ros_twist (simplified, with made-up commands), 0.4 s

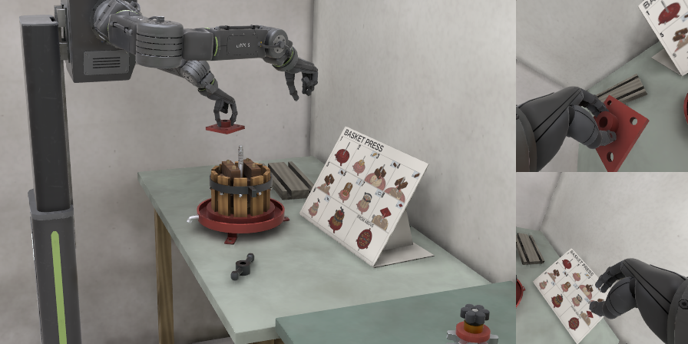R 492 -330 450, 20 19 -96, 89 39 26, 23, tips 12 21 105, 20 57 105, 6 57 105, -8 34 55, -18 32 50. L 451 200 251, 1 0 -100, -96 -27 -1, 27, tips 13 -18 105, 21 -57 106, 5 -57 105, -9 -36 47, -18 -35 42. Base. Camera -206 -2072 847, 30 90 -31, 95 -32 1

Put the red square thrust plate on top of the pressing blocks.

right_twist: {linear: {x: 0.001, y: -0.001, z: -0.001}, angular: {x: 0.00, y: 0.00, z: 0.00}}
right_gripper: {position: 0.023}
right_thumb: {thumb_x: 0.000, thumb_y: 0.000, thumb_z: 0.000}
right_index: {index_x: 0.000, index_y: 0.000, index_z: 0.000}
right_middle: {middle_x: 0.000, middle_y: 0.000, middle_z: 0.000}
right_ring: {ring_x: 0.000, ring_y: 0.000, ring_z: 0.000}
right_little: {little_x: 0.000, little_y: 0.000, little_z: 0.000}
left_twist: {linear: {x: -0.026, y: -0.212, z: 0.090}, angular: {x: 0.01, y: 0.01, z: -0.56}}
left_gripper: {position: 0.012}
left_thumb: {thumb_x: 0.000, thumb_y: 0.000, thumb_z: 0.000}
left_index: {index_x: 0.000, index_y: 0.000, index_z: 0.000}
left_middle: {middle_x: 0.000, middle_y: 0.000, middle_z: 0.000}
left_ring: {ring_x: 0.000, ring_y: 0.000, ring_z: 0.000}
left_little: {little_x: 0.000, little_y: 0.000, little_z: 0.000}
cmd_vel: {linear: {x: 0.000, y: 0.000}, angular: {z: 0.000}}
